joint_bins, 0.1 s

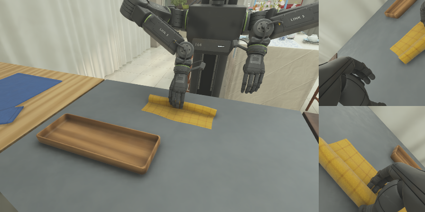R joints 110 26 -126 113 53 -57 100, 517 -64 23, 0 0 -100, 100 7 0, 31, tips 12 17 105, 18 61 106, 3 61 106, -10 61 102, -23 64 92. L joints 122 52 -123 134 60 -65 87, 454 158 103, 0 0 -100, -100 5 0, 46, tips 12 -10 104, 18 -69 105, 3 -69 106, -11 -69 102, -23 -70 92. Torso joints 589. Base. Camera 1111 38 403, -79 -26 -55, -31 95 0

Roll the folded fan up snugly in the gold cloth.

129 127 128 124 139 130 119 21 128 128 128 128 129 128 128 130 128 128 129 128 128 125 128 128 128 128 128 128 128 128 144 128 128 128 128 128 128 128 128 128 128 128 128 128 128 128 128 128 128 128
